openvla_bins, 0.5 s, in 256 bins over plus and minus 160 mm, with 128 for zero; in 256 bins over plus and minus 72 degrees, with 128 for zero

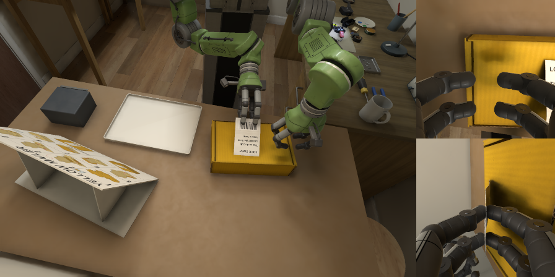R 124 -53 672, -4 98 -18, -5 18 98, 0, tips 18 -4 146, 18 6 145, -18 4 146, -18 -7 146. L 238 13 643, -5 56 83, -100 -4 -3, 21, tips 18 18 130, 18 -18 130, -18 -18 131, -18 18 130. Base. Camera 642, 6 -56 -82

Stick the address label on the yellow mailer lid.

127 136 146 150 129 129 0 128 128 128 128 128 128 128 128 128 128 128 128 84 134 138 127 128 129 41 128 128 128 128 128 128 128 128 128 128 128 128 128 128 128
